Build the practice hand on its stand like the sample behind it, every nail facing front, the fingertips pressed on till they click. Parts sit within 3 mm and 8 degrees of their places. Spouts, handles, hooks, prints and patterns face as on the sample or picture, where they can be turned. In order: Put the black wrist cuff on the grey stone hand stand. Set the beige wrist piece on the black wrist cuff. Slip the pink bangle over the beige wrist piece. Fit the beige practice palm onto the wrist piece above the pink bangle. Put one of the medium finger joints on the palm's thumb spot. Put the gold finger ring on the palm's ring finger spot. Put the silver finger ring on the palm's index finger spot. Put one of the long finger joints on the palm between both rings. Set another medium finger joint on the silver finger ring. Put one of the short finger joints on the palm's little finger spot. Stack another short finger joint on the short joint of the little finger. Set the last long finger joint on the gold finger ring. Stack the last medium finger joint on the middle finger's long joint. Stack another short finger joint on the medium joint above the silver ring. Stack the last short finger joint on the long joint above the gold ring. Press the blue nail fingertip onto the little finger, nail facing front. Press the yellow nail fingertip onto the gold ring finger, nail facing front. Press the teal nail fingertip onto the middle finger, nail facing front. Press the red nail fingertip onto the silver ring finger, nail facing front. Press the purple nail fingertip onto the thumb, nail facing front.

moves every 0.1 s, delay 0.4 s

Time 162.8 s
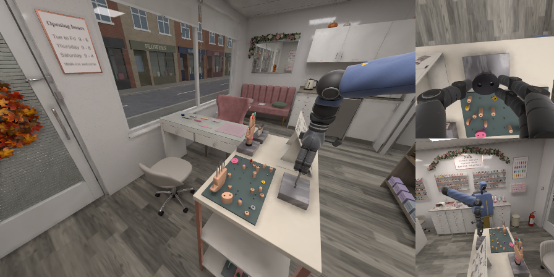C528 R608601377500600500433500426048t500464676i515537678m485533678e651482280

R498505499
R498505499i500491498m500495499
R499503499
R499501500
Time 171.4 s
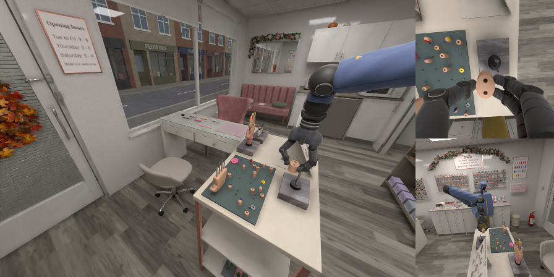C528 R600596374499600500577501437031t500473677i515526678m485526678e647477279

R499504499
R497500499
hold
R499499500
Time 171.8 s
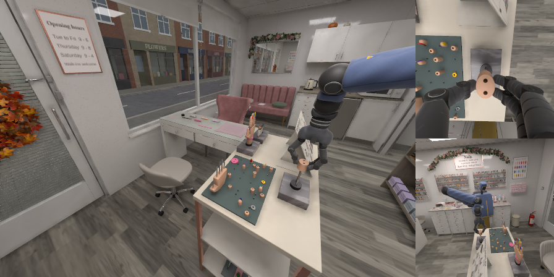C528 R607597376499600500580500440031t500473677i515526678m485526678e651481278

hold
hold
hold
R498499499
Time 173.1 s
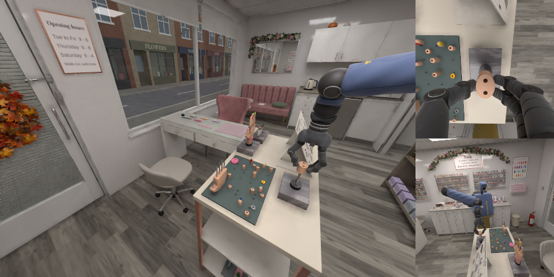C528 R607600375500600500580500440031t500473677i515526678m485526678e652483279

hold
R499499499501501499500
hold
R499499500500500500500
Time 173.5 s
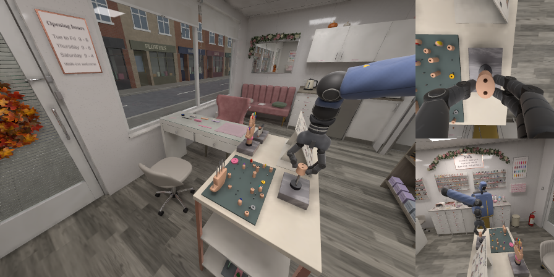C528 R607602375500600500580500440031t500473676i515526678m485526678e653484280

hold
hold
R499506500
R499515500
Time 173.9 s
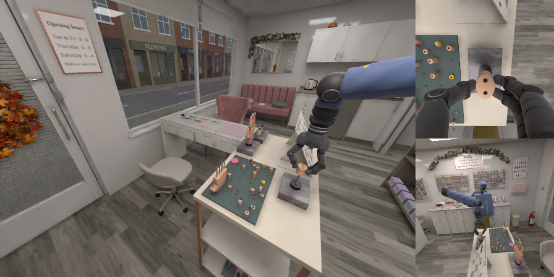C528 R607603375500600500579500439031t500473677i515526678m485526678e653484280

R499522500
R500524500
R500524500
R500523500
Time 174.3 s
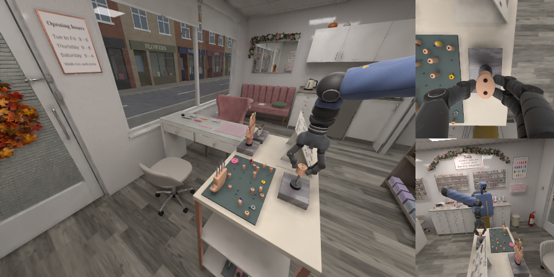C528 R607604375500600500579500439031t500473676i515526678m485526678e654486281

R499520500
R499515500t500506498i500495498m500496499
R500509500t500502500i500498500m500499500e505512504
Rt500499500i500501500m500501500
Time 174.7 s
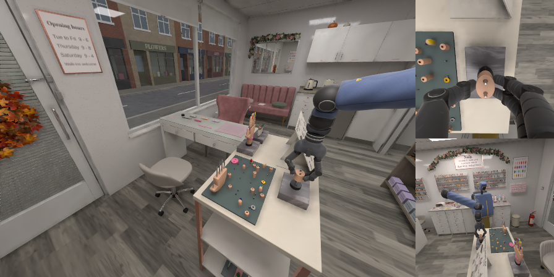C528 R607613375500600500579500439030t500473676i515526678m485526678e655490283

Rt500498500i500502500m500502500
Rt500497500i500503500m500503500
Rt500497500i500504500m500503500
Ri500503500
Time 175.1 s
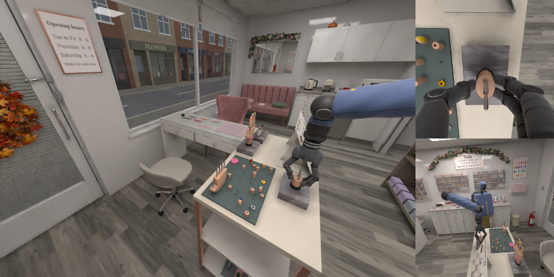C528 R607620375500600500579500439032t500472677i515527678m485526678e657495285

hold
Rm500501500
hold
hold
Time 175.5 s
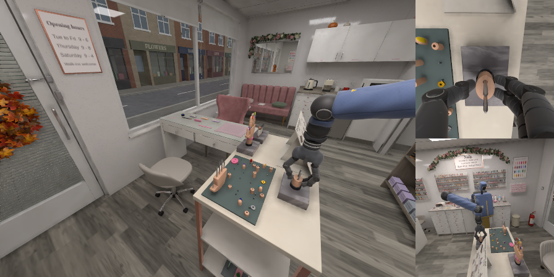C528 R607620375500600500579500439037t500469677i515529678m485529678e657495285

hold
R498488499
R498478499
R499475499
R499481499
R499490499
hold
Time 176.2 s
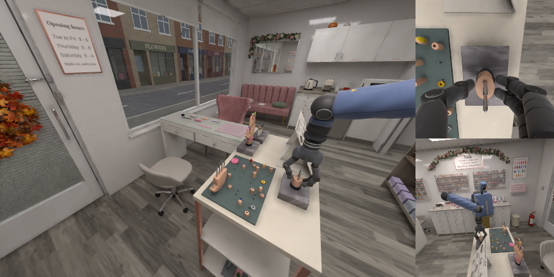C528 R607619375500600500579500439040t500468677i515531678m485531678e657494284

hold
Rt500499500m500501500
Rt500491503i500509503m500509503
Rt500472506i500528505m500527505
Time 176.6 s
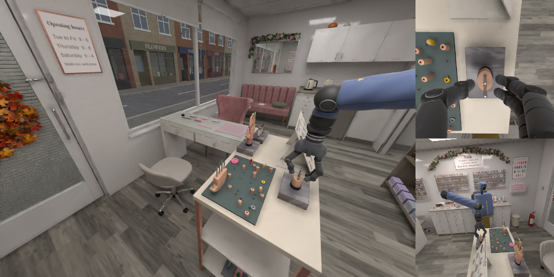C528 R607611375500600500579500439040t500468677i515531678m485531678e656491282

Rt500453503i500544503m500546503
Rt500455498i500544498m500547498
Rt500467494i500533495m500533495
Rt500484495i500518495m500516495
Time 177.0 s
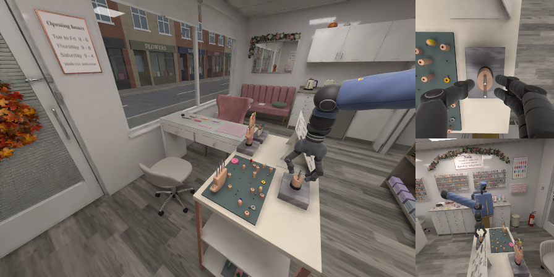C528 R607612375500600500579500439045t500466678i515533679m485533679e656491282

hold
hold
R499486500t500503500i500497500m500497500
R498474500t500511500i500488500m500488500
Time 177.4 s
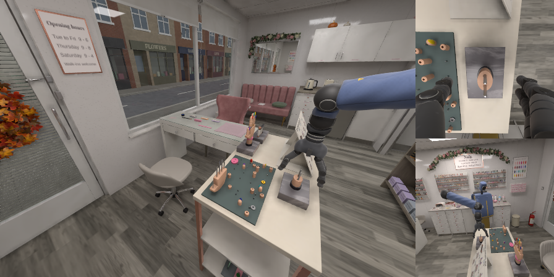C528 R607612375500600500579500439146t500414679i515583681m485584681e656491282

R496463501t500511500i500488500m500488500
R492462504500502500500t500510499i500489499m500489499e488483498
R484470513500512500500t500507499i500489499m500489499
R476484521500524500500t500506500i500489500m500489500
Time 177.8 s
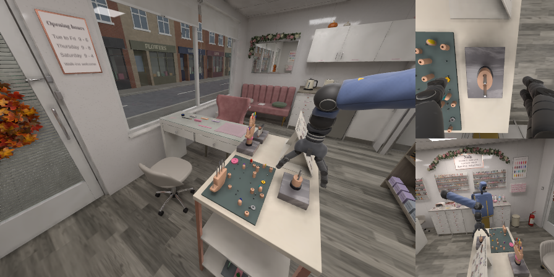C528 R607608375500600500579500439152t500411677i515587678m485587678e655489281

R473499525499532500500t500506500i500488500m500488500
R472507526499537500500t500507499i500487500m500487500
R471512526500539500500t500508499i500488500m500488500e484516534
R471513524501539499500t500508500i500488500m500488500e482513531
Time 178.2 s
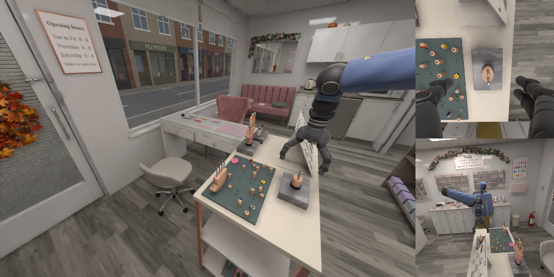C528 R604596378500600501575501434127t500423677i515573678m485573678e651483281

R472513523501538500500t500509500i500488498m500487498e477505528
R472513524500539500500t500509500i500488494m500488493e477508528
R472513524500539500500t500510500i500488489m500488488e480516530
R473514524501539500500t500510500i500488485m500489485e483523531
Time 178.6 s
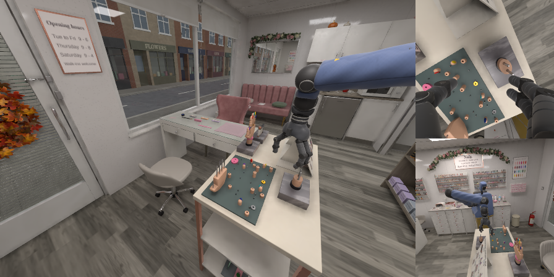C528 R592599390500600500527500404101t500433676i515556678m485556678e642489297

R472514525501539500500t500510499i500495492m500496492e477513528
R472514525501539500500t500512491i500497493m500497494e473510527
R471513524501539500500t500512487i500499497e475516527
R472514524500539500500t500511485i500501500m500500499e479524527
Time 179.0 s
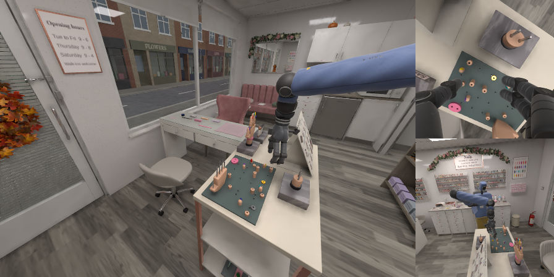C528 R582604399500600499478499402076t500443676i515542672m485541671e635491306

R473514524500539500500t500506498i500498499m500498499e474517525
R472514525501539500500t500498503i500500499m500500499e471514524
R472513524501539500500t500500499m500500499e473519524
R471513524501539500500t500501497i500499500m500499500e471519524
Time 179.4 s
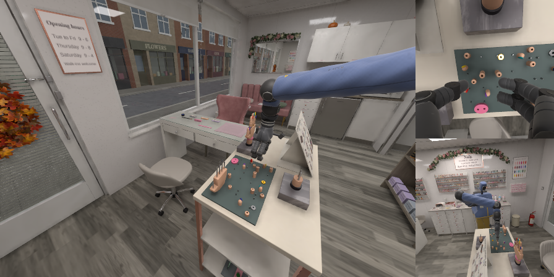C528 R570611410500600499424500435052t500460666i515534660m485534660e623499320

R473514524501539500500t500503497i500498499m500498500e468517523
R472514524501539500500t500501496i500501500m500500501e469521523
R473514523501536500500i500501500e471525522
R476513521500530500500e469517518
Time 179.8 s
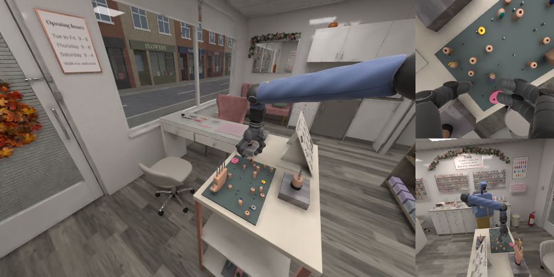C528 R560617420500600499402500479050t500462665i515534660m485534660e614503327

R482511515501518500500m500501500e474510513
R489508509e484508508
R495505503
R499502501
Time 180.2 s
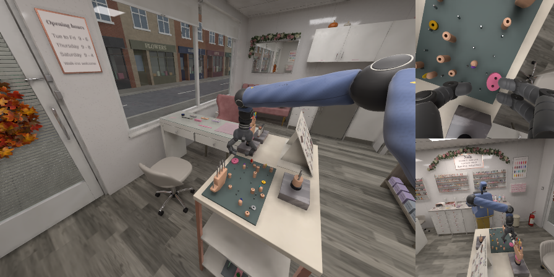C528 R549623430500600499406500533047t500464659i515534660m485533660e601511336

hold
hold
hold
hold
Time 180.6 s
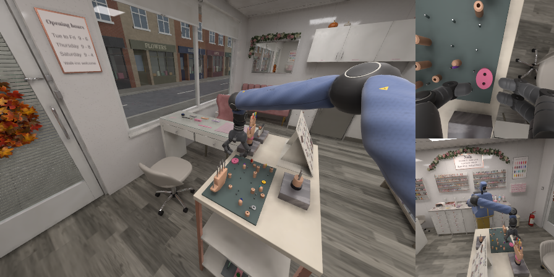C528 R544627435500600500412500548048t500464659i515534660m485534660e594513339

R500506498
R501515498
R501521498
R499522499
R499518499
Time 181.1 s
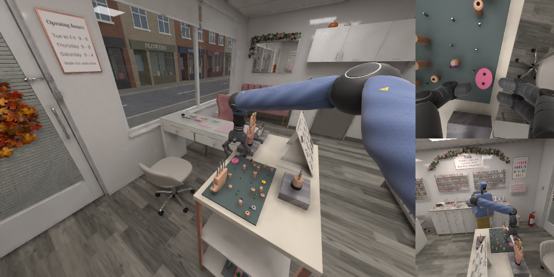C528 R544627435500600500412500548048t500464659i515534660m485534660e594513339

R499512499t500504500i500496500m500496500
R499506499i500495500m500495500
R498503499m500495500
R499501499t500506500i500495500m500495500
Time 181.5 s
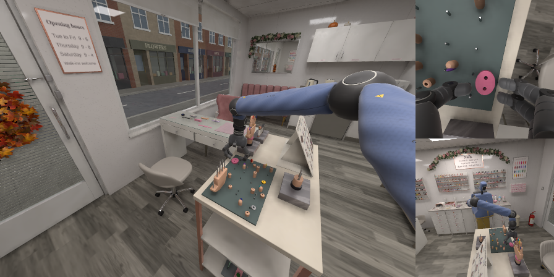C528 R545635434500600500412500548048t500464659i515534660m485534660e596518340

Ri500495500m500495500
Rt500499500i500500501m500499500
R499500500t500500499i500499499m500498499
Rt500503498i500497498m500497498
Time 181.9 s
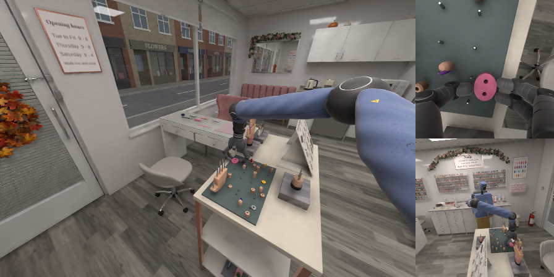C528 R545639434500600500412500548040t500468659i515530660m485530660e596521341

Ri500498499m500498499
R499497499i500497500m500498499
R499488499
R501478497e496487498
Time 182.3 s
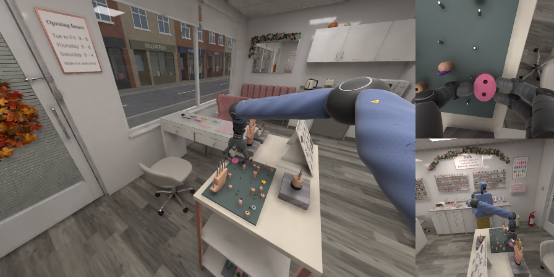C528 R545640434500600500412500548037t500469658i515529659m485528660e596521341

R510469488t500504499i500497499m500497499
R521467478
R532470469499500500500
R537476464
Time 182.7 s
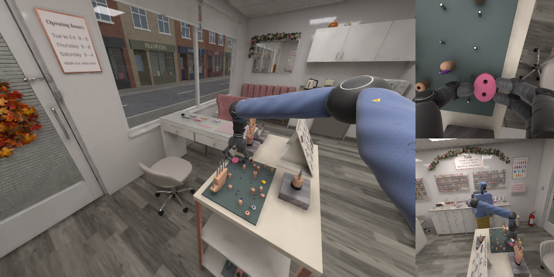C528 R545637434500600500412500548037t500469658i515529660m485528660e596520341

R539479462499501500500e543483472
R540479461e543482469
R539479460e541484468
R539479461499501500500e540487467
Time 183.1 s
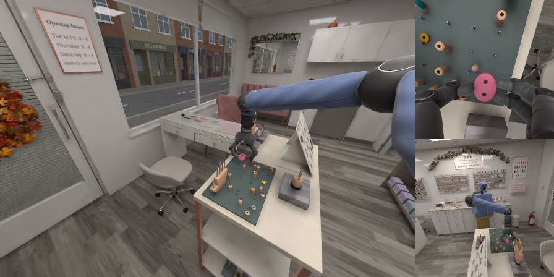C528 R555625425500600500412500547037t500469658i515529660m485528660e606510334

R539480462e538489466
R540480461e537489465
R540480460499501499500e535489463
R540480460e533491462
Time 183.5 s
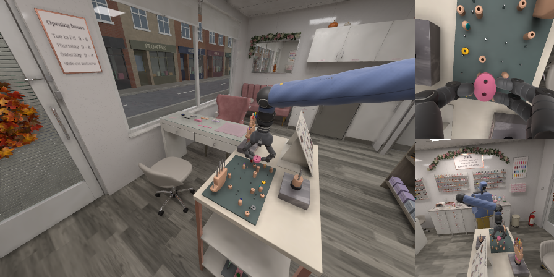C528 R571617409500600501412500548037t500469658i515529660m485528660e625502320

R540480461e531490460
R539480462499501500500e522479458
R534485466e516480463
R527491473e515492472
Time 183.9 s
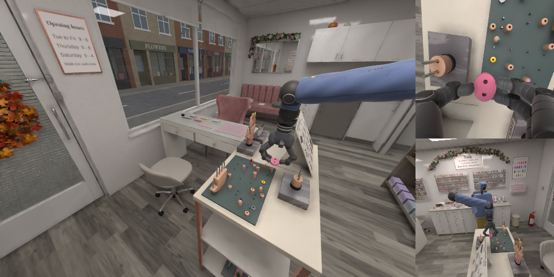C528 R588609393500600501413500550037t500469658i515529660m485528660e642497304

R517500483
R508506491
R502507497
R499503499
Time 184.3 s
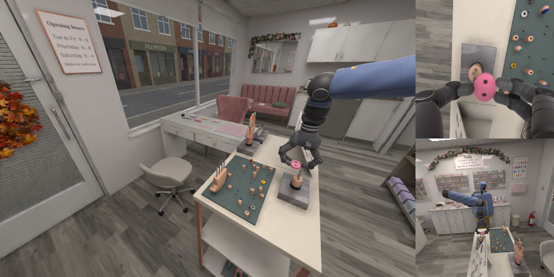C528 R604603379500600501414500550037t500469658i515529660m485528660e652489286

R498500499
R499500499
hold
R499499500
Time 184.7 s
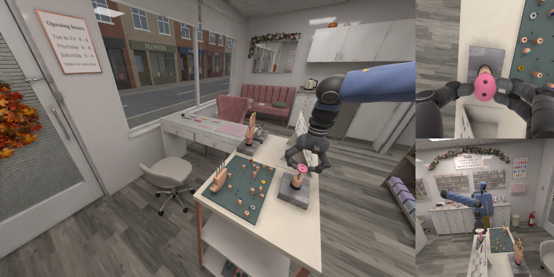C528 R607605375500600500414500550037t500469658i515529660m485528660e656490281

hold
hold
hold
R498500499500502500500
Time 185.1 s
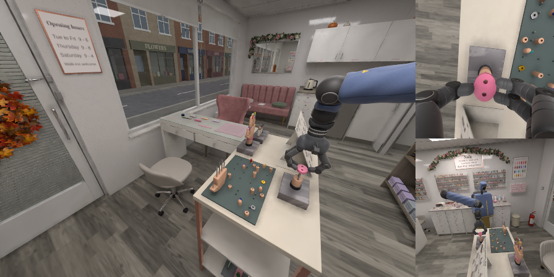C528 R608606375500600500414500550037t500469658i515529660m485528660e656490281

R498502499
R498504499500502500500
R499504499
R499503499
R499503499
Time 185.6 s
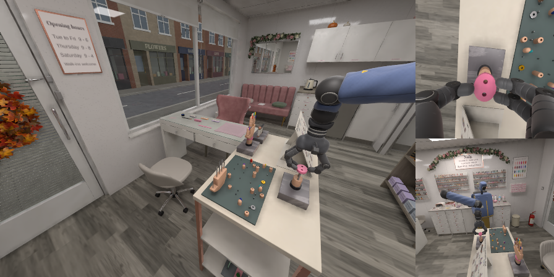C528 R607606375500600500414500552037t500469658i515529660m485528660e656491281

R498504499
R498504500t500503499i500496498m500498500
hold
hold
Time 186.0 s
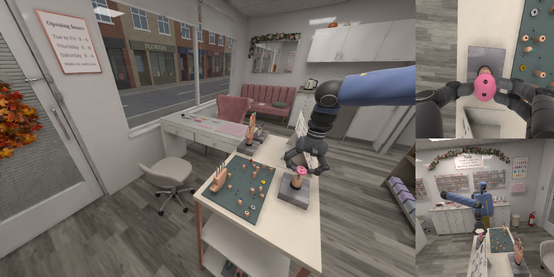C528 R607608375500600500415500553037t500469658i515529660m485528660e657492282

hold
R499508499
R499517499e501509506
R500520499
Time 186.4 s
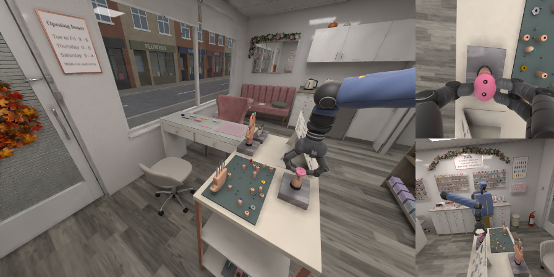C528 R607610375500600500415500553037t500469658i515528660m485528660e657493283

R499515499i500498499
R499508498500500499500t500501500i500499500m500499500
R499503499t500499500i500501500m500501500
Rt500498500i500502500m500502500
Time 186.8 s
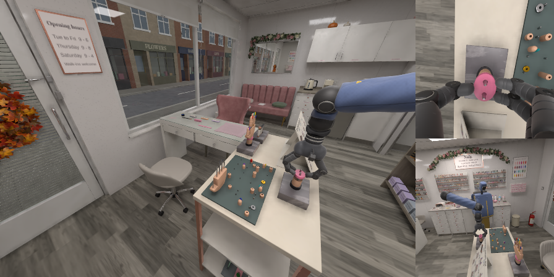C528 R607614375500600499415500553037t500469658i515528660m485528660e658494284

Rt500496500i500503500m500504500
Rt500496500i500504500m500505500
Rm500505500
R498496499
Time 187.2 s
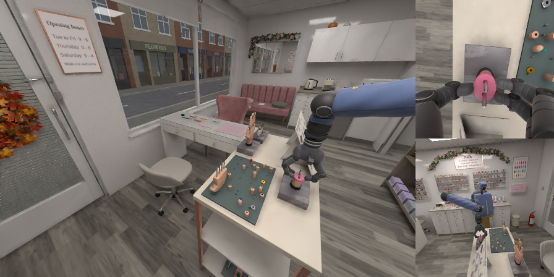C528 R608618375501600499415501553038t500468659i515529660m485529661e658496285

R498487499i500501500
R498479499i500501500
R499477500
R499481499
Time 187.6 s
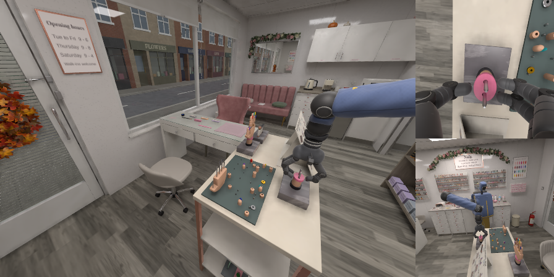C528 R608618375501600499415501553047t500464659i515533660m485534661e658497285

R499489500
hold
hold
hold
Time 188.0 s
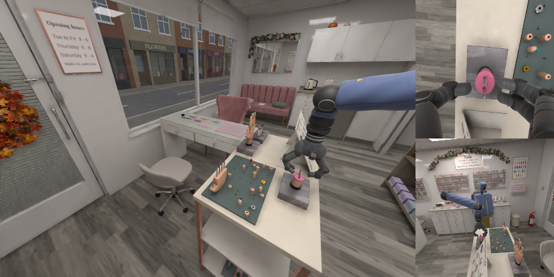C528 R608611375501600500415501553048t500464659i515534660m485535661e657494283

R498498499
Rt500494507i500507507m500506506
Rt500479517i500524517m500524516
Rt500460519i500543518m500543518
Rt500456511i500546510m500546510
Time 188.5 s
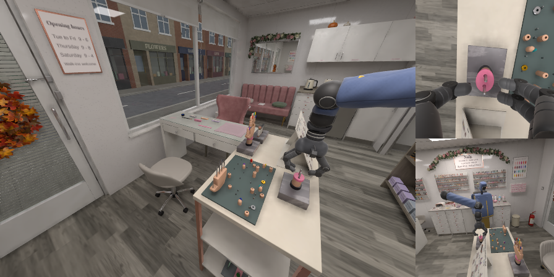C528 R608610375501600499415501553048t500464659i515534660m485535661e657493283

Rt500472502
Rt500483497i500514498m500513498
hold
hold
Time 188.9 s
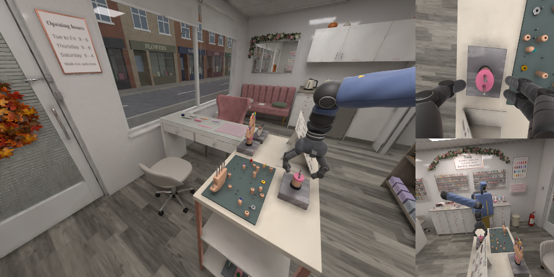C528 R608609375501600499415501553095t500442676i515559677m485560677e657493283

R498488499t500504500i500496500m500496500e498494498
R495478500500498500500t500513500i500487500m500488500e496489496
R484473501500491500500i500488500m500488500e490486500
R474477501500483500500t500509500i500489500m500489500e485486506
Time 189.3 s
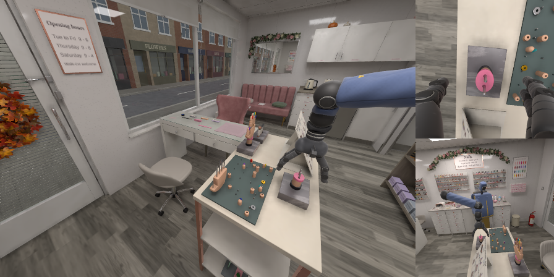C528 R608609375501600499415501553152t500410677i515590678m485590678e657493283

R466482503500473500500t500506500i500489500m500489500e481485510
R463487503500466500500t500506500i500489500m500489500e479485513
R462491503500463500500t500506500i500489500m500489500e479487514
R461493502500462500500t500507500i500489500m500489500e478488515
